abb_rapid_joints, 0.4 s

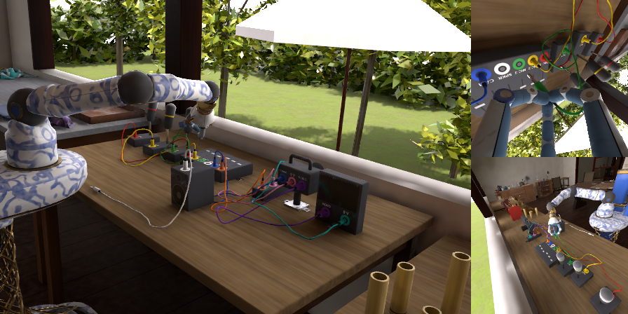R joints 60 75 77 81 -34 51 -60, 658 -52 932, 35 62 -70, 35 61 71, 1, tips 0 -9 130, 8 2 133, -9 1 133. Torso joints 515. Base. Camera -427 -1358 1376, 67 68 -31, 72 -69 5
MoveAbsJ [60.4,74.7,76.7,80.8,-33.6,50.6,-60.3], vmax, fine, tool0;
g_MoveTo 1.4;
Set_thumb [0.0,-9.0,129.8];
Set_index [8.0,1.6,133.1];
Set_middle [-8.8,1.4,133.2];
Set_torso [514.9];
Set_base [0.0,0.0,0.0];

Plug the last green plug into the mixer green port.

MoveAbsJ [57.5,82.1,75.6,76.7,-37.1,48.4,-62.5], vmax, fine, tool0;
g_MoveTo 0.0;
Set_thumb [0.0,-5.2,127.2];
Set_index [-5.9,-3.3,123.0];
Set_middle [5.1,-2.6,123.0];
Set_torso [516.3];
Set_base [0.0,0.1,0.0];
